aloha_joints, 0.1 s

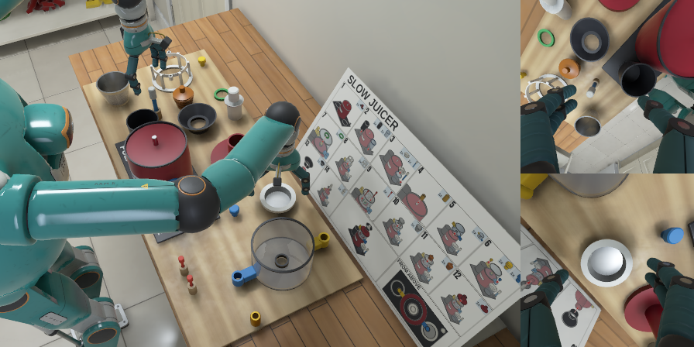R joints 82 42 -75 62 -92 80 67, 578 -197 63, -1 1 -100, -86 50 1, 111, tips 0 -65 145, 12 64 147, -12 64 147. L joints 87 62 -65 116 -85 93 -67, 404 166 206, 2 1 -100, -76 -65 -3, 87, tips 0 53 145, 12 -51 147, -12 -52 147. Torso joints 483. Base. Camera 217 -823 1007, 28 56 -78, 89 -45 0
[1.524, 1.089, -1.134, 2.019, -1.485, 1.626, -1.176, 0.69, 0.000, 0.053, 0.145, 0.012, -0.051, 0.147, -0.012, -0.052, 0.147, 1.436, 0.729, -1.317, 1.080, -1.599, 1.398, 1.164, 0.88, 0.000, -0.065, 0.145, 0.012, 0.064, 0.147, -0.012, 0.064, 0.147, 0.483, 0.000, 0.000, 0.000]

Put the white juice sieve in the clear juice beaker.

[1.476, 1.177, -1.170, 2.021, -1.520, 1.573, -1.211, 0.70, 0.000, 0.053, 0.145, 0.012, -0.052, 0.147, -0.012, -0.052, 0.147, 1.437, 0.728, -1.317, 1.078, -1.599, 1.399, 1.163, 0.88, 0.000, -0.065, 0.145, 0.012, 0.064, 0.147, -0.012, 0.064, 0.147, 0.483, 0.000, 0.000, 0.000]
